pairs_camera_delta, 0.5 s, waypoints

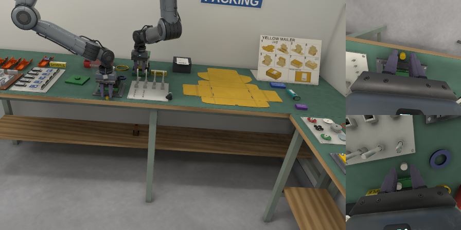R -201 -266 1664, -8 86 51, -100 -7 -5, 36. L -342 -107 1431, -9 85 52, -100 -7 -5, 30. Base. Camera 1501, 9 -85 -51

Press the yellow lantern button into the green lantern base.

R: position x=+0 y=+0 z=+0 | L: position x=-2 y=+15 z=+9 rotation rx=-0.1 ry=+0.3 rz=+0.0 grip=-30 | base forward=+0 left=+0 turn_left=+0.0
